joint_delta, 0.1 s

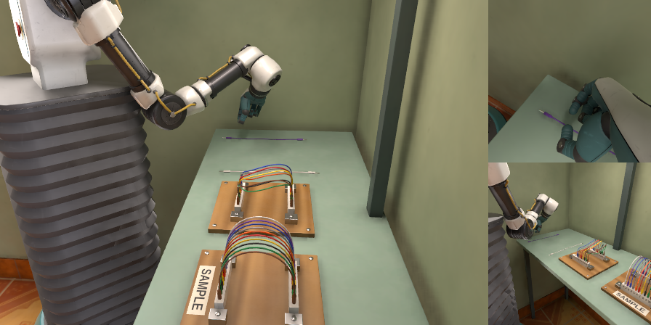R joints 26 0 90 39 -106 -37, 466 -113 50, -32 12 -94, 53 84 -8, 8, tips 18 30 106, 18 63 108, 6 43 74, -10 40 66, -21 39 59. Torso joints 366. Base. Camera -227 -1154 513, 51 74 -44, 82 -57 -1

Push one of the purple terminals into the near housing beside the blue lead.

R496497476530526463501t500500500i500500500m500500500r500500500l500501500 B500500500
